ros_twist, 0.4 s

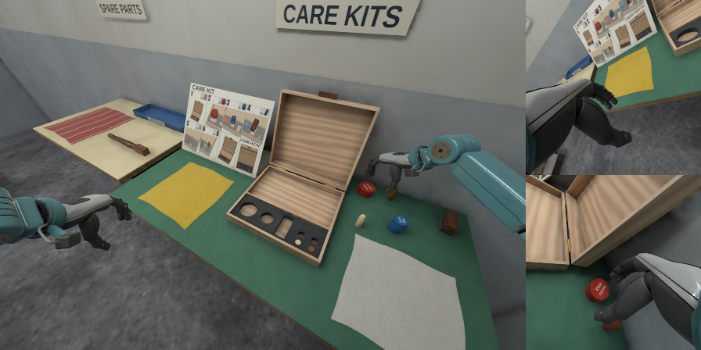R 620 -393 889, 0 0 -100, 96 26 0, 69, tips 15 5 125, 24 88 126, 6 89 125. L 408 350 934, 0 0 -100, -100 0 0, 61, tips 15 -9 124, 24 -85 125, 6 -85 125. Base. Head 0 43. Camera 164 0 1336, 74 0 -68, 0 -100 0

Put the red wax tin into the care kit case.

right_twist: {linear: {x: 0.010, y: 0.002, z: -0.013}, angular: {x: 0.00, y: 0.00, z: 0.00}}
right_gripper: {position: 0.069}
right_thumb: {thumb_x: 0.000, thumb_y: 0.000, thumb_z: 0.000}
right_index: {index_x: 0.000, index_y: 0.000, index_z: 0.000}
right_middle: {middle_x: 0.000, middle_y: 0.000, middle_z: 0.000}
left_twist: {linear: {x: 0.000, y: 0.000, z: 0.000}, angular: {x: 0.00, y: 0.00, z: 0.00}}
left_gripper: {position: 0.062}
left_thumb: {thumb_x: 0.000, thumb_y: 0.000, thumb_z: 0.000}
left_index: {index_x: 0.000, index_y: 0.000, index_z: 0.000}
left_middle: {middle_x: 0.000, middle_y: 0.000, middle_z: 0.000}
cmd_vel: {linear: {x: 0.000, y: 0.000}, angular: {z: 0.000}}
head: {pan: 0.00, tilt: 0.00}
